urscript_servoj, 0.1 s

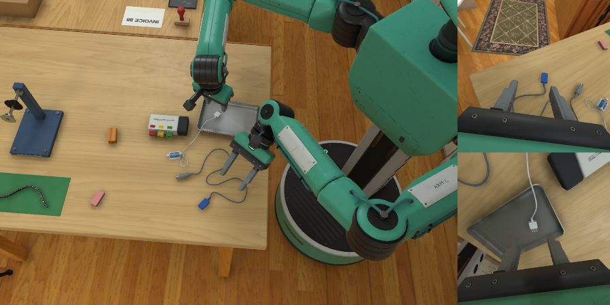R joints 80 67 -79 117 -88 103 26, 462 -363 936, -19 -7 -98, 40 -91 -1, 46. L joints 95 -3 -101 99 -132 99 114, 578 -117 966, 74 16 -65, 21 -98 0, 56. Torso joints 592. Camera 863 205 1930, -30 -36 -88, -81 58 3
servoj([1.3889, 1.1741, -1.3812, 2.0374, -1.5275, 1.8046, 0.4515]) # right
rq_move(149) # right
servoj([1.6522, -0.0513, -1.7705, 1.7211, -2.3079, 1.7259, 1.9976]) # left
rq_move(125) # left
set_torso([0.592])

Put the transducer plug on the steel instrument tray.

servoj([1.4237, 1.1724, -1.3537, 2.0375, -1.4849, 1.8540, 0.4600]) # right
